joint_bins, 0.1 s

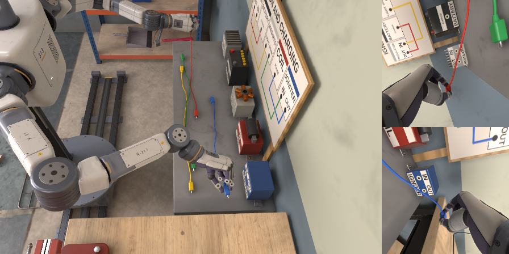R joints 93 55 -105 90 26 -60 42, 701 -435 933, 25 -65 -72, 97 14 22, 3, tips 15 35 124, 16 60 125, 6 45 63, -10 42 56, -22 42 51. L joints 41 61 -50 107 -7 -52 9, 656 407 921, 59 72 -36, -80 59 -14, 4, tips 15 -33 124, 16 -58 126, 6 -45 63, -10 -43 56, -22 -42 51. Torso joints 620. Base. Camera 550 -772 1741, 6 57 -82, 100 -5 4

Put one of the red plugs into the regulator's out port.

129 140 127 127 124 158 117 0 128 130 127 128 126 128 128 128 128 128 128 128 128 128 128 127 139 128 122 130 156 126 0 128 128 128 128 128 128 128 128 128 128 128 128 128 128 128 128 128 128 128
